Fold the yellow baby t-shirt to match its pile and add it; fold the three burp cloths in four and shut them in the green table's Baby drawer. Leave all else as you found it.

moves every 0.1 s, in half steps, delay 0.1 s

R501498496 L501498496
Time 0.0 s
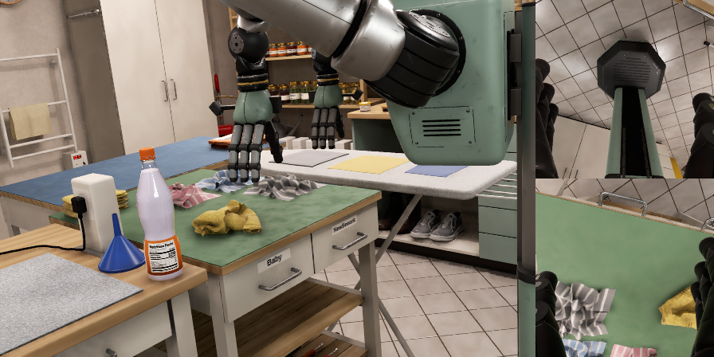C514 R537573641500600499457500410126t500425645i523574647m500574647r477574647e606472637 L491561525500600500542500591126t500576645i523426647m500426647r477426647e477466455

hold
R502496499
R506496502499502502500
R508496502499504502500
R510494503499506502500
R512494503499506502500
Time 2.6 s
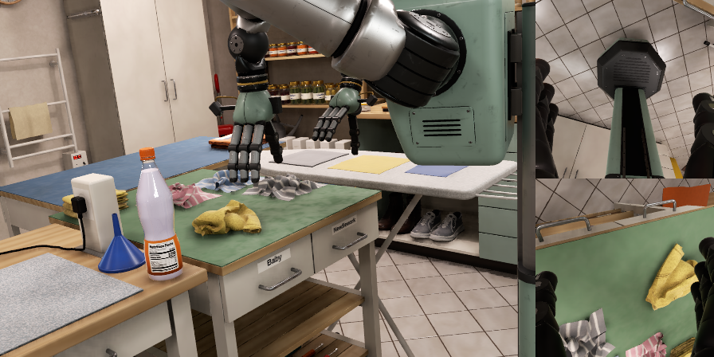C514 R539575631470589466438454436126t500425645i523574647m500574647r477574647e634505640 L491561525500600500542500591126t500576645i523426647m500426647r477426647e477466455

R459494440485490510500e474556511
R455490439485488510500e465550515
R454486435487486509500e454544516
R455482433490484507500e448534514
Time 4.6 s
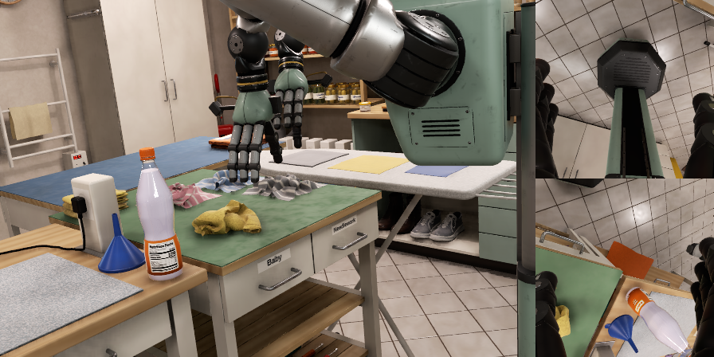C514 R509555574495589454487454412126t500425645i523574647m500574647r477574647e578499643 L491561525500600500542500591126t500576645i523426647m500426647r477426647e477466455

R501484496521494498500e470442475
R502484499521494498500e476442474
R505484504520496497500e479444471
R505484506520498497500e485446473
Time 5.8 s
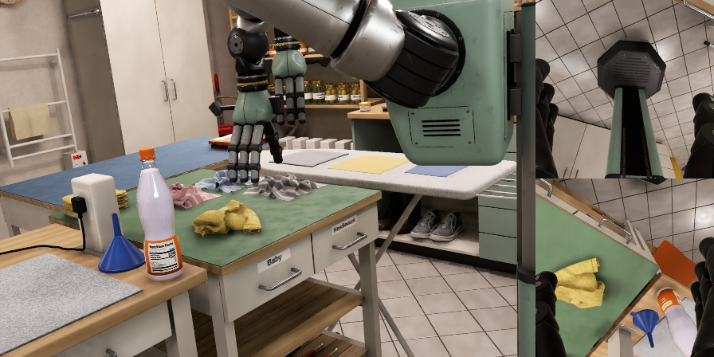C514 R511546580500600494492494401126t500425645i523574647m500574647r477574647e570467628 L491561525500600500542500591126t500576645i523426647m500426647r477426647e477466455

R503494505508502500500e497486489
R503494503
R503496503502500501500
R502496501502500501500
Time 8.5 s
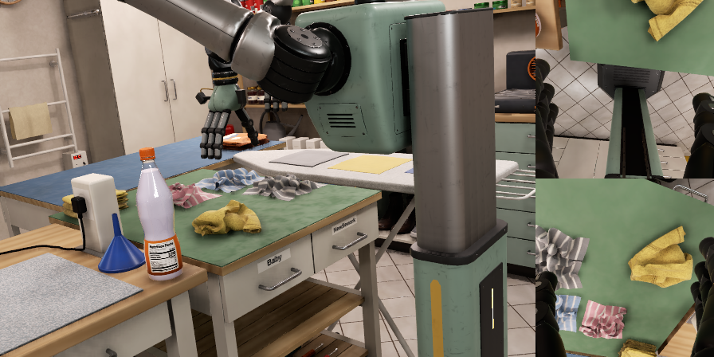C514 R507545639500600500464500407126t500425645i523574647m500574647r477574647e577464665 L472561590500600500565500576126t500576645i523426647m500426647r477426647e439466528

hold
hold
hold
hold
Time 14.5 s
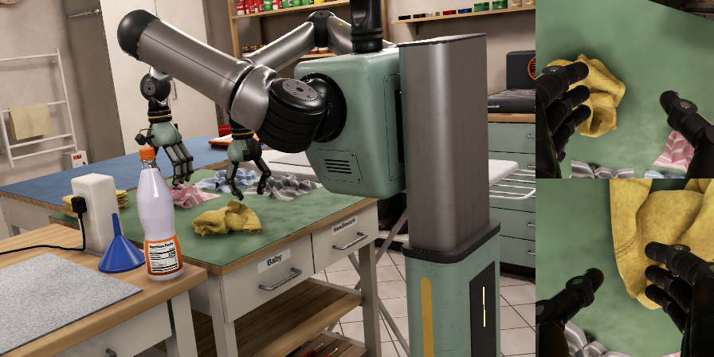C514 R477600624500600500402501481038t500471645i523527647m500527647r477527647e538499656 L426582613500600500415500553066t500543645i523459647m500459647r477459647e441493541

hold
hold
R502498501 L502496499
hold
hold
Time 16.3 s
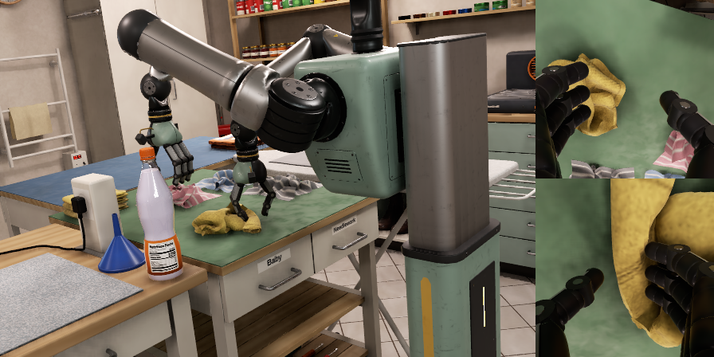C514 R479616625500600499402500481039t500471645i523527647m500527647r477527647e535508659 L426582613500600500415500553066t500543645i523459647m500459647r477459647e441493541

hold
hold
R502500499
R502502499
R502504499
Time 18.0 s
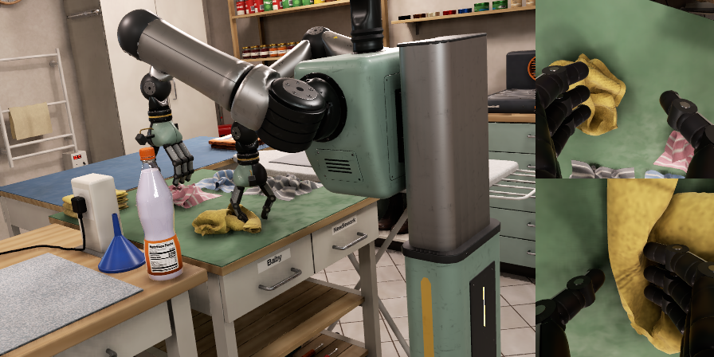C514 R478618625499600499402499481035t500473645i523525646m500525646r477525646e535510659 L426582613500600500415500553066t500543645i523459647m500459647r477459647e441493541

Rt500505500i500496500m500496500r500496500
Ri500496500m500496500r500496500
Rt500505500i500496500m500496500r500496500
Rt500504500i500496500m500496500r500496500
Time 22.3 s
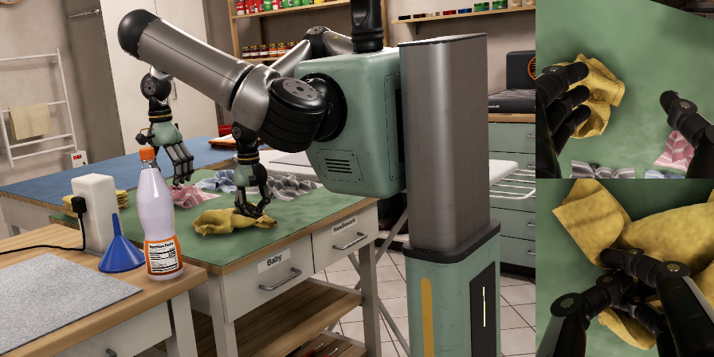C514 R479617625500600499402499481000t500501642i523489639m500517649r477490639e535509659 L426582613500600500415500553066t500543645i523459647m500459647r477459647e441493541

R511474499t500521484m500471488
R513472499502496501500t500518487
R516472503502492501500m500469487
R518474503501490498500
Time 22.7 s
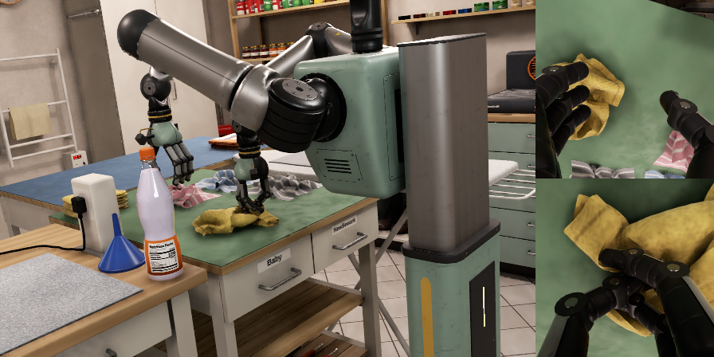C514 R480613625500600500402500480000t500507638i523489639m500519650r477489639e537506660 L426582613500600500415500553066t500543645i523459647m500459647r477459647e441493541

R518476503501490498500
R518478501500492500500t500516489i500498500m500467487r500498500
R518480501500492500500t500518488m500466486
R516486503500494500500r500498500
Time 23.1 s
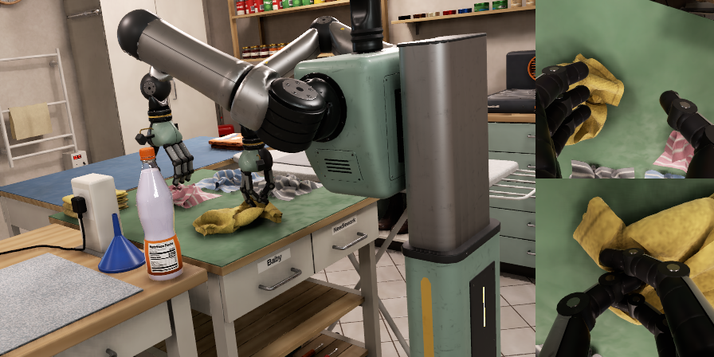C514 R484607626500600500404500472000t500507639i523489639m500520651r477489639e542502661 L426582613500600500415500553066t500543645i523459647m500459647r477459647e441493541

R512492501500496500500i500498499r500498499
R506494500t500518486m500464485
hold
Ri500499500r500499500
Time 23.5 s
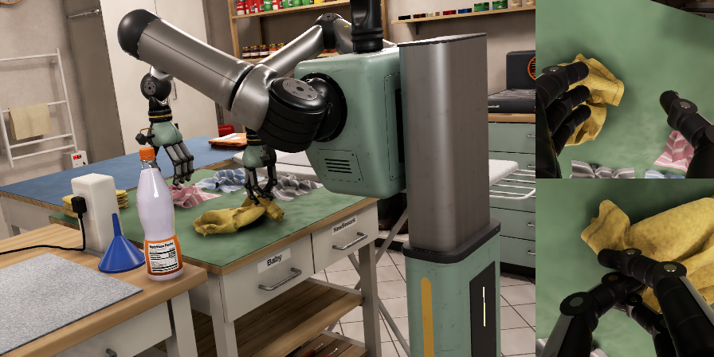C514 R486606627500600500405500470000t500508640i523487639m500521651r477487638e543501662 L426582613500600500415500553066t500543645i523459647m500459647r477459647e441493541

R502500499
R502500499500498500500
hold
R502498499500500500500
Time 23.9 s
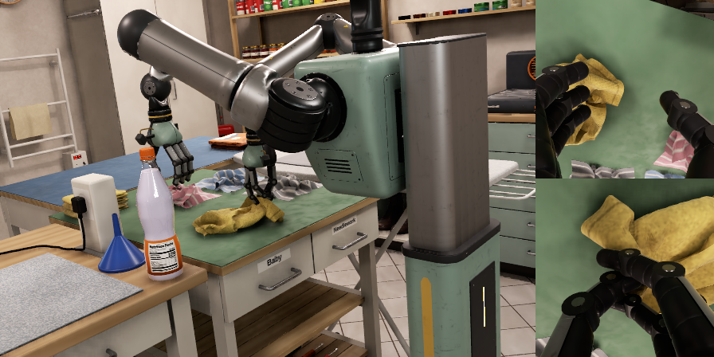C514 R486606626500600500405500469000t500508640i523486639m500521651r477486639e543501662 L426582613500600500415500553066t500543645i523459647m500459647r477459647e441493541

hold
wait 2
L514500510t500496500i500503500m500503500r500503500
L524504524500502500500t500493500i500507500m500507500r500507500
L536510535500504500500t500490500i500510500m500510500r500510500
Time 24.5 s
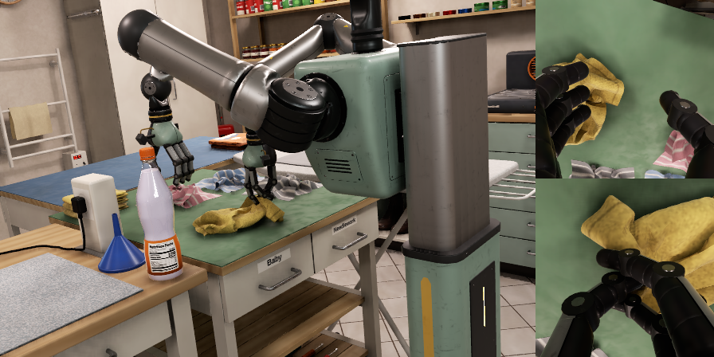C514 R486606626500600500405500469000t500509640i523486639m500522651r477486638e543501662 L427582614500600500415500553065t500542645i523459647m500459647r477459647e441493542

L544514542500506500500t500488500i500512500m500512500r500512500
L546518542500506500500t500488500i500511500m500511500r500511500
L543522539502504501500t500495499i500503499m500503499r500503499
L541526537502504501500t500485496i500508498m500508498r500508498
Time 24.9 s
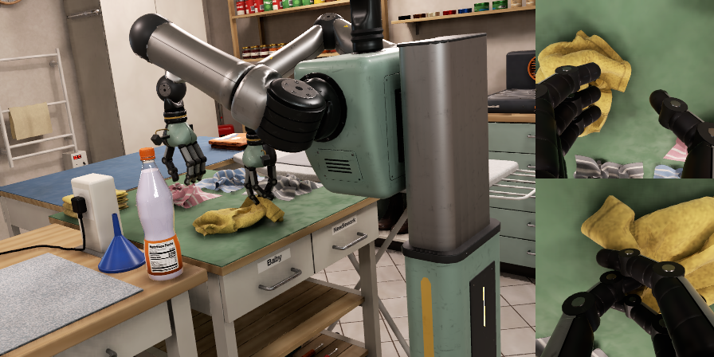C514 R486606627500600500405500469000t500508640i523486639m500521651r477486638e543501662 L436586624500600500417500556040t500530645i523473647m500473647r477473647e445497553

L538526534500506500500t500498500i500503500m500503500r500503500
L539528532500506500500t500497500i500502500m500502500r500502500
L539530530500506500500t500487496i500508498m500508498r500508498
L536534527502508501500t500498500i500501500m500501500r500501500
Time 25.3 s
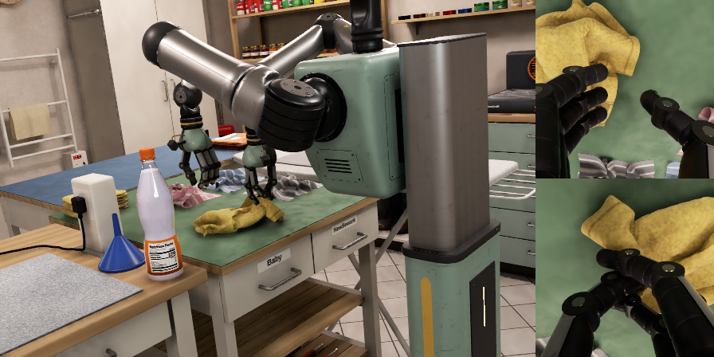C514 R486606627500600500405500469000t500508640i523486639m500522652r477486638e543501662 L444592632500600499420500560031t500524644i523476646m500476646r477476646e449501561

L534540526502510501500t500503502i500499501m500499501r500499501
Rt500517486 L529540521500508500500t500507503
L527538516500508500500
L520532510i500499500m500499500
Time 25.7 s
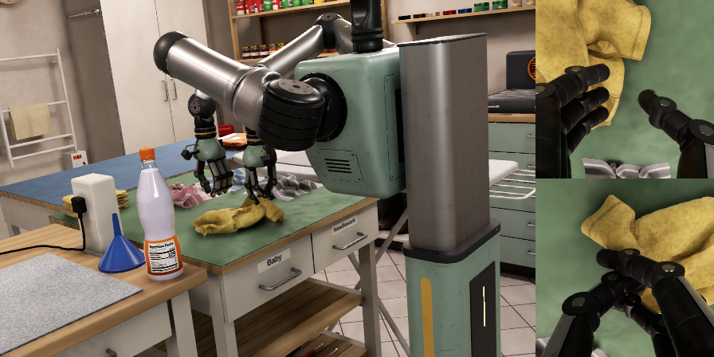C514 R486606627500600500405500469000t500508640i523486639m500522652r477486638e543501662 L451601638500600499424500565029t500524645i523477647m500477647r477477647e453507567

L515522506502504501500
L508510502t500501500
hold
hold
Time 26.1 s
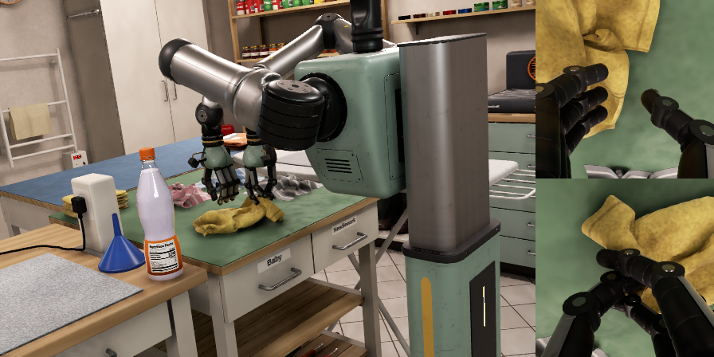C514 R486606627500600500405500469000t500508640i523486639m500522652r477486638e543501662 L454605640500600500426500567031t500525645i523476647m500476647r477476647e453509568

hold
hold
hold
L499498496
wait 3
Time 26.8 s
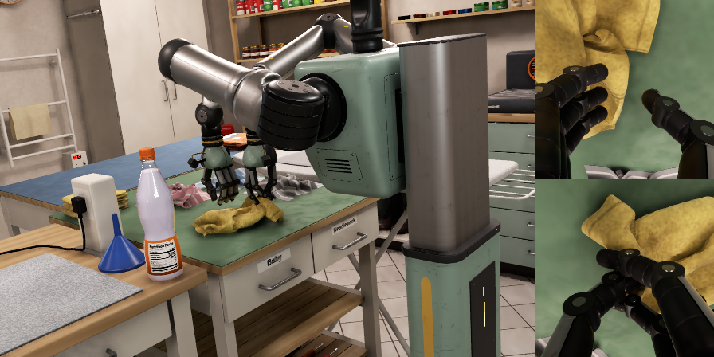C514 R486606627500600500405500469000t500508640i523486639m500522652r477486638e543501662 L453605640500600500426500567032t500525645i523476647m500476647r477476647e453509568

L501508498
L503518497
L504528495
L502532494
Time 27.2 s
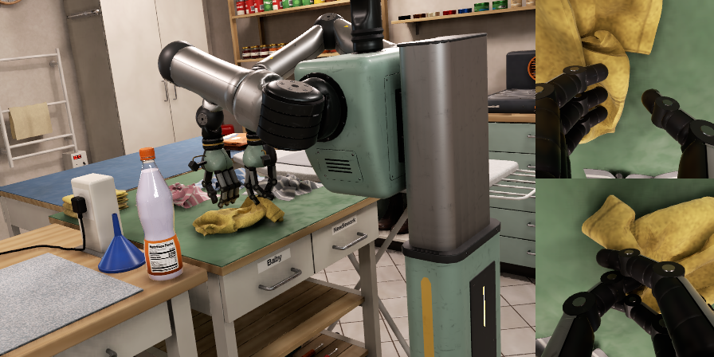C514 R486606627500600500405500469000t500508640i523486639m500522652r477486638e543501662 L454609639500600500426500567032t500525645i523476647m500476647r477476647e452511569

L501532496e504518509
L503530497
L505522497
L503514497
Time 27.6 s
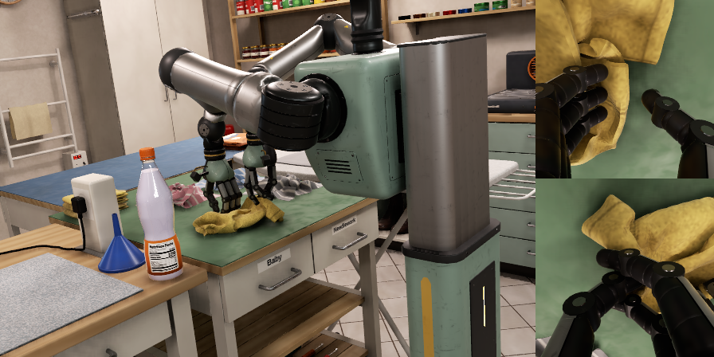C514 R486606627500600500405500469000t500509640i523486639m500522652r477486638e543501662 L454616639500600500426500567032t500525645i523476647m500476647r477476647e452514570

L501506496500500500500
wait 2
Ri500499500
L501500498
L501502498
L501504498
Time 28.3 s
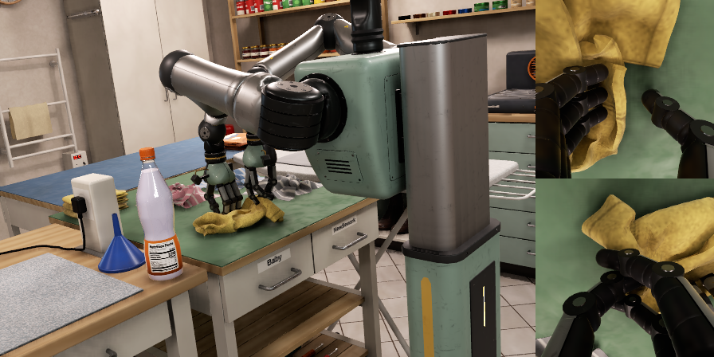C514 R486606627500600500405500469000t500508640i523486639m500522652r477486638e543501662 L454617639500600500426500567032t500525645i523476646m500476647r477476647e452515570

hold
L501504496
Li500499501
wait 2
Rm500462484 Lr500499500
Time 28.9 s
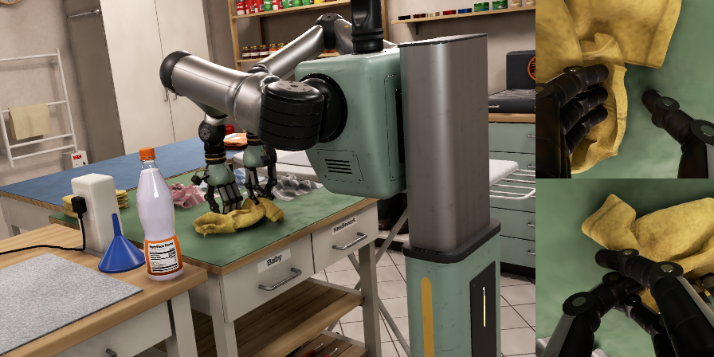C514 R486606627500600500405500469000t500509640i523485639m500522652r477486638e543502662 L454617639500600500425500567031t500525645i523477646m500476646r477477647e452515570

hold
Li500498501
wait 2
Lt500496500i500502501m500503500r500503500
Lt500495500i500504500m500505500r500505500
Lt500495500
Lt500495500i500505500m500505500r500505500
Lt500495500m500505500r500505500
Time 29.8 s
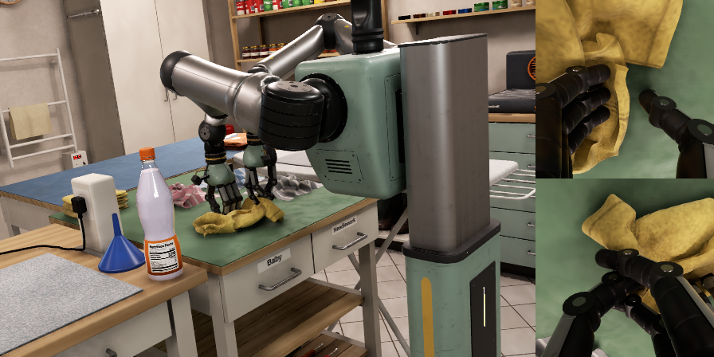C514 R486606626500600500405500469000t500509640i523485639m500522652r477486638e543502662 L454617639500600499425500567024t500522645i523479646m500480647r477480647e452515570

Lt500495500i500504500m500505500r500505500
Lt500495500i500504501m500505500r500505500
Lt500495500m500505500r500505500
Lt500495500i500504501m500505500r500505500
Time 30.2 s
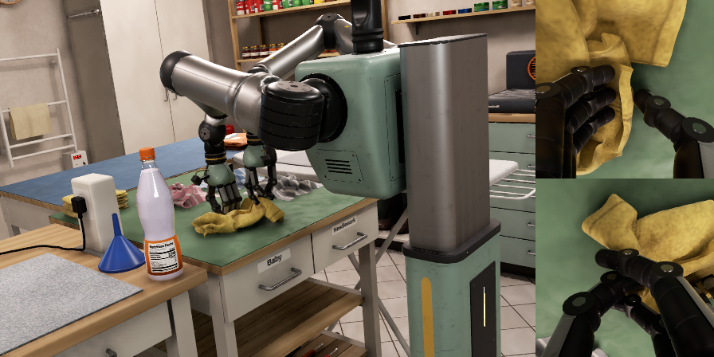C514 R486606626500600500405500469000t500508640i523485639m500521652r477486638e543502662 L454617639500600499425500567014t500517645i523483646m500485647r477485647e452515570

Lt500495500i500505500m500505500r500505500
Lt500495500i500505500m500505500r500505500
Lt500495500i500505500m500505500r500505500
Lt500495500i500504500m500505500r500505500
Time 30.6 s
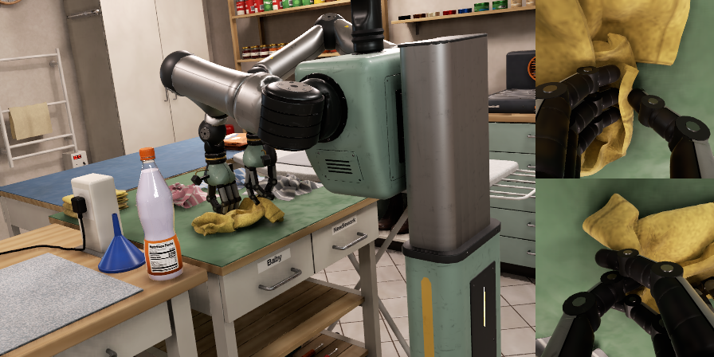C514 R486606627500600500405500469000t500508640i523485639m500522652r477486638e543502662 L454617639500600499425500567003t500511645i523488646m500491647r477491647e452515570

Lt500494500i500504501m500506500r500505500
Li500504501r500505500
Lt500498499i500505500m500502499r500506500
Li500506500
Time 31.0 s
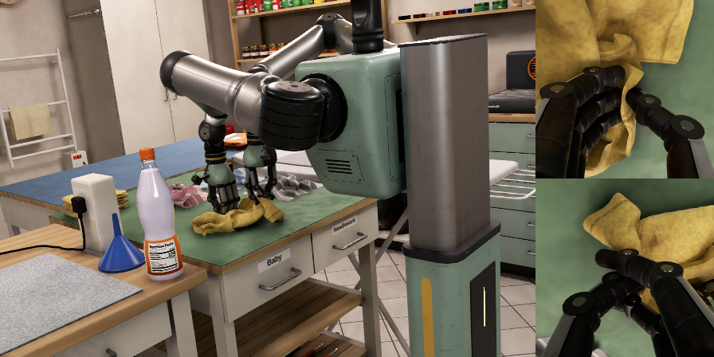C514 R486606626500600500405500469000t500509640i523485639m500522652r477486638e543502662 L454617639500600500425500567001t500510647i523492647m500491648r477495647e452515570

L501504498i500506499
Li500505500
Lt500494498i500500499m500504499r500502499
Lt500490496i500501499m500506498r500504498
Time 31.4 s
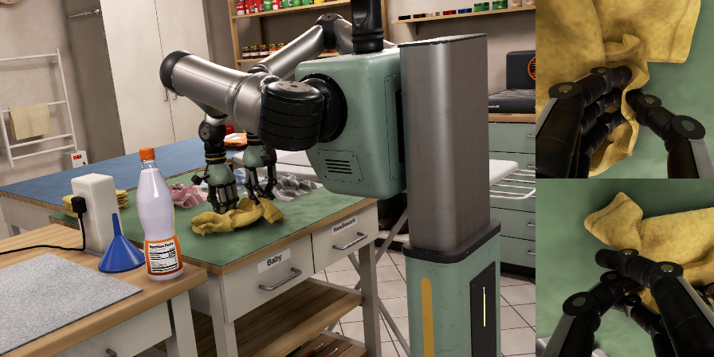C514 R486606627500600500405500469000t500508640i523485639m500521652r477486638e543502662 L454617639500600500425500567001t500510646i523498646m500491647r477499647e452515570

Lt500485493i500503498m500508497r500506497
Lt500485493i500504498m500509496r500506497
L501504498
hold
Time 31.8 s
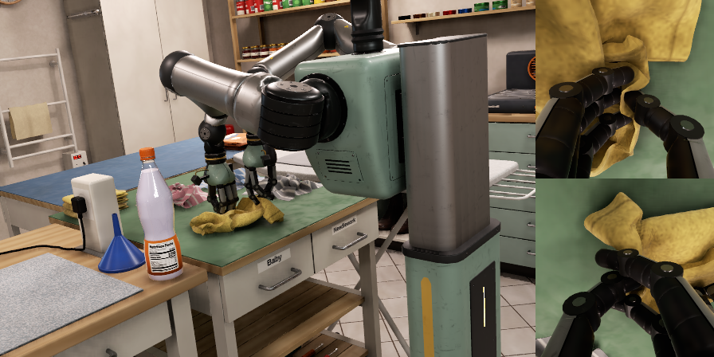C514 R486606627500600500405500469000t500508640i523485639m500522652r477486638e543501662 L454617639500600500425500567000t500508646i523500645m500490647r477504645e452515570

hold
hold
hold
hold
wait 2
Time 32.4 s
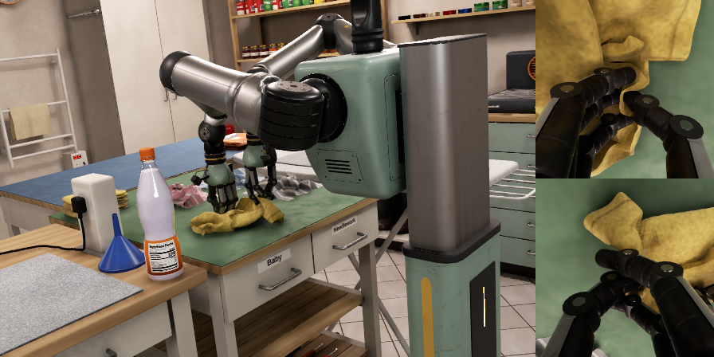C514 R486606627500600500405500469000t500508640i523485639m500522652r477486638e543501662 L454617639500600500425500567000t500507645i523500644m500490647r477505644e452515570

hold
L503504497
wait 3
R506490502500492500500e505488497 L502490494
R513480506500484500500 L500472492500498500500
R517470507500476500500 L498452491
R520464510500470500500 L497440489500498500500
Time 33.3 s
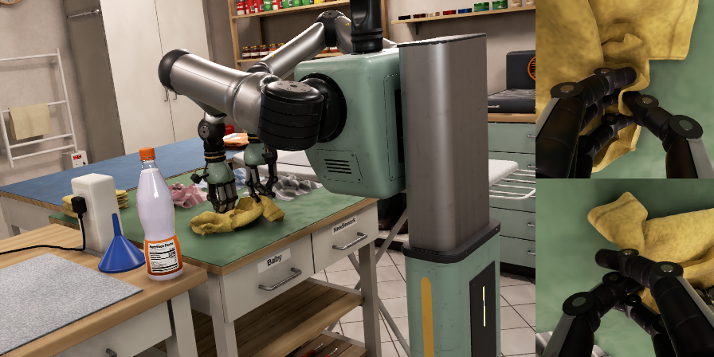C514 R488603628500600500408500461000t500509640i523485639m500522652r477486638e547498662 L454614638500600500425500566000t500506645i523501644m500488648r477506644e452512568

R519462512500468500500 L497438489500496500500
R517462513500468500500 L498440487
R517464513502468501500 L496444484502498501500
R515464513506470502500 L496448484505496504500
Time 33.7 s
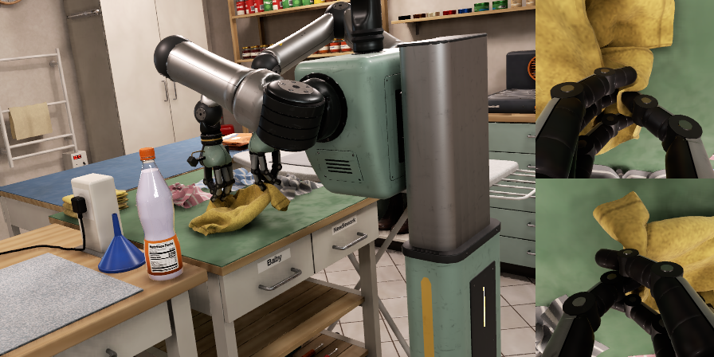C514 R492595631500600500420500440000t500508640i523485639m500521652r477486638e554493663 L453601636500600500424500565000t500506645i523501644m500488648r477506644e451504563

R513462514510470503500e522468490 L497452482507496506500
R510462515510470503500 L497452482506498508500
R508464517510470503500 L497454480506498508500
R507464519511470505500 L497458480507498506500
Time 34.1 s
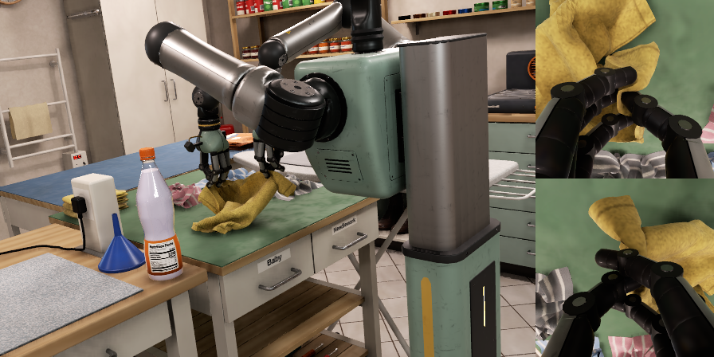C514 R494587635497600506436502423000t500509640i523485639m500522652r477486638e560486661 L452590633495600505422493563000t500506645i523501644m500488648r477506644e449497557

R505464520511468505500 L496458478507496506500
R505464520510470503500 L496458478506496508500
R503462520510470503500 L498458479506498508500e500470471
R503460520511470505500 L498458479507498506500
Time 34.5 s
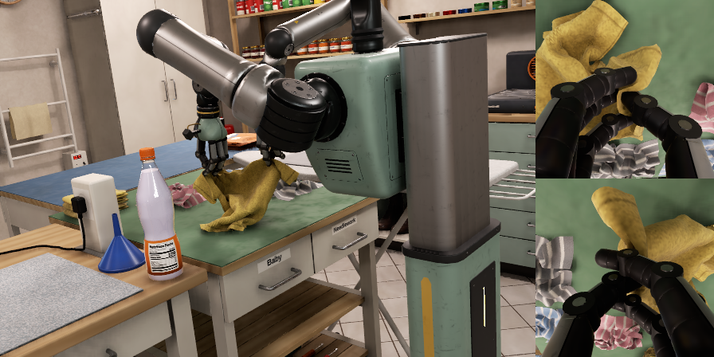C514 R495579640491599512455506411000t500508640i523485639m500522652r477486638e566482660 L451581629489599510422485560000t500506645i523501644m500488648r477506644e447491550

R503460520511470505500 L498456479507498506500
R499460516510470503500e529482492 L500456479506498508500
R497458516510470503500e528482489 L499454481508498509500
R497458516512470503500e527484493 L497452480508496507500e509466467
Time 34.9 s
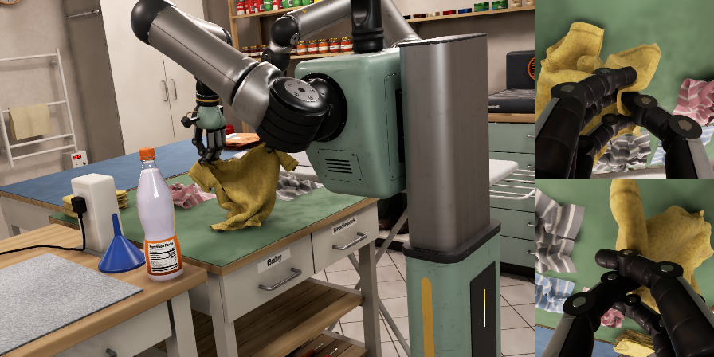C514 R495572644485598515474511404000t500509640i523485639m500522652r477486638e572479659 L451573625484598514422479558000t500506645i523501644m500488648r477506644e447486544

R498454514515472504500e522482490 L497448480508496509500e519456464
R499452512518474503500e517480484 L502448480510498509500e516462465
R497452510518474501500e513480483 L501446482510498509500
R495450511518474501500e515480484 L499444481510496509500
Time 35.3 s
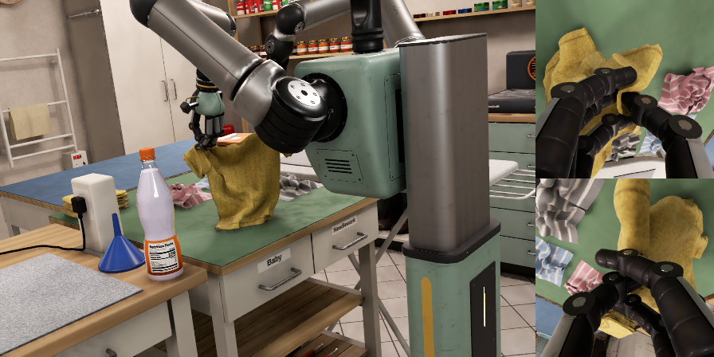C514 R494561648478595523498523403000t500510640i523485639m500522652r477486638e578474656 L450560621477595522422469555000t500505645i523501644m500488648r477506644e451477534

R494448513520474502500e518482482 L501444484512496510500
R494448513520474502500e520482483 L501442484511498512500
R495446511518474501500 L501440482509498511500e527464464
R494444513518474501500 L501438482510498509500e534460462
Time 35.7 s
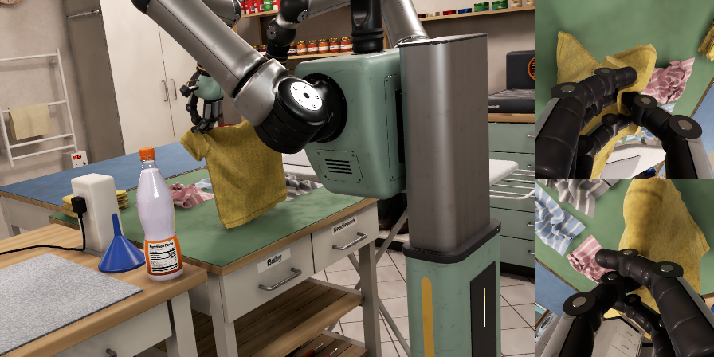C514 R492550651471591531517536408000t500509640i523485639m500522652r477486638e583470652 L450548618469591529424458550000t500505645i523501644m500488648r477506644e454470526

R494442513520474504500 L503438484510498509500e527470464
R493442510520474504500 L503438484512496510500
R491444508516476501500 L502440486510496509500
R491450508515480500500 L499446487508498509500
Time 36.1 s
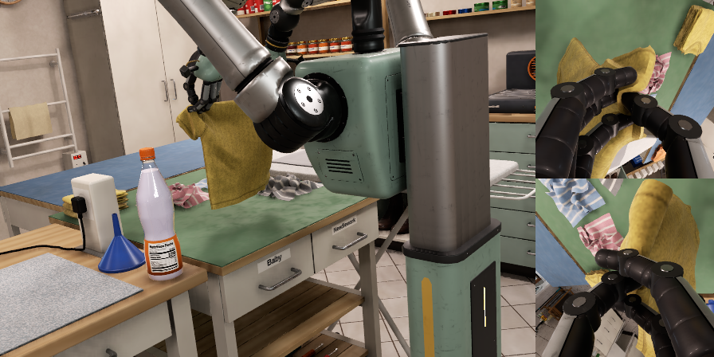C514 R490537655462585536533549419000t500509640i523485639m500522652r477486638e588468649 L450534615462586535426449544000t500505645i523501644m500488648r477506644e460465518

R494462507512484501500 L501458490507498506500
R496472505510488503500 L502470492505498506500
R499484502506494502500 L504484495
hold
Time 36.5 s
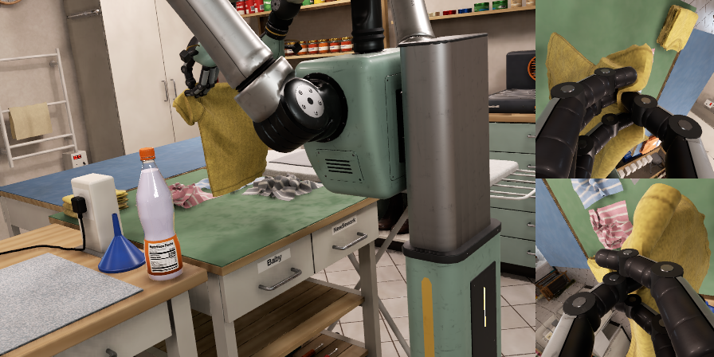C514 R488530656458582538541555428000t500510639i523485639m500522652r477486638e591467648 L450526613458582538428444541000t500505645i523501644m500488648r477506644e462463515

hold
hold
hold
hold
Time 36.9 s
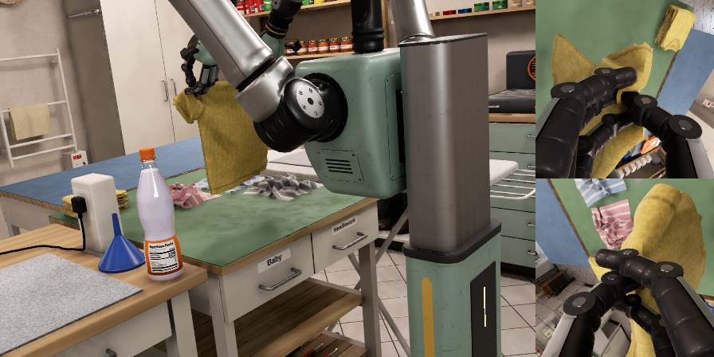C514 R488529656458582539541556428000t500509639i523485639m500522652r477486638e591467648 L450526613458582538428444541000t500505645i523501644m500488648r477506644e462463515

R502498494
L501498498
hold
hold
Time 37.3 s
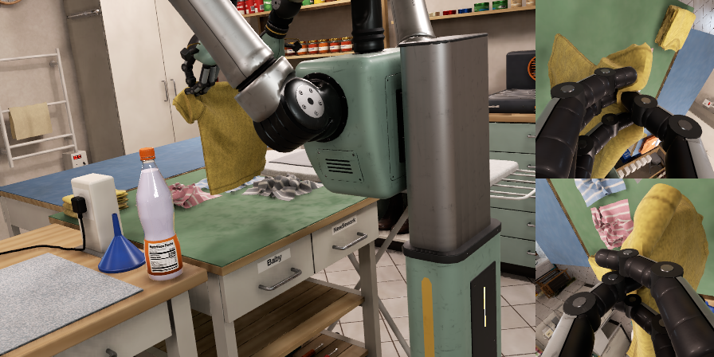C514 R488529656458582539541556428000t500509639i523485639m500522652r477486638e590467648 L450526613458582538428444541000t500505645i523501644m500488648r477506644e462463515

hold
hold
hold
hold
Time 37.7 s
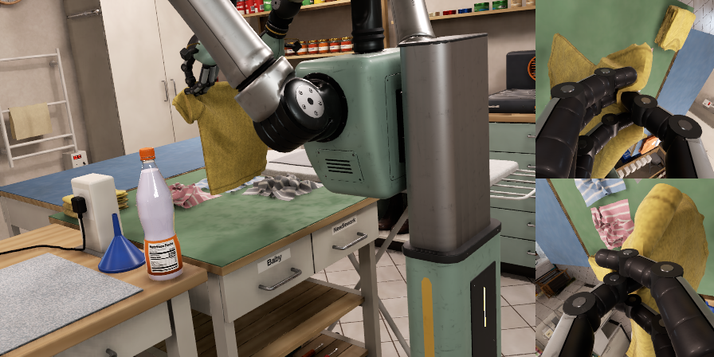C514 R488529656458582539541556428000t500510639i523485639m500522652r477486638e590467648 L450526613458582538428444541000t500505645i523501644m500488648r477506644e462463515

hold
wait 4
R488500507500498500500 L488498505502502501500
R472500517502498501500 L471500514503502503500
R457500525503498503500e469500499 L456502523503500505500
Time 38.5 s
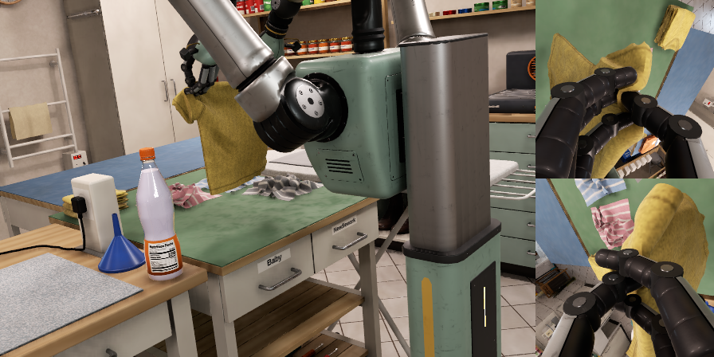C514 R487530657457582538542556428000t500510639i523485639m500522652r477486638e588467648 L448526614458582539429443541000t500505645i523501644m500488648r477506644e460464516

R449502531505498504500e465500500 L448504529503502505500
R448502535505498504500e460504503 L445504532505502506500
R451502534505498504500 L445504530505502506500
R451502532507498504500 L448506529505502506500e488512519
